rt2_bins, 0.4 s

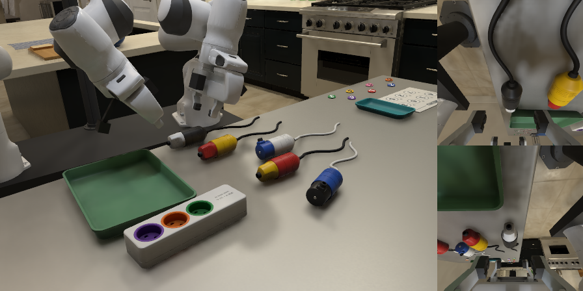R 523 -3 94, -1 52 -85, -100 -1 1, 54. L 518 141 82, 2 -36 -93, 100 6 -1, 62. Camera 1352 -290 400, -80 44 -41, 51 86 -6

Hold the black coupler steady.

0 128 129 127 130 127 133 83 129 126 126 127 127 123 57
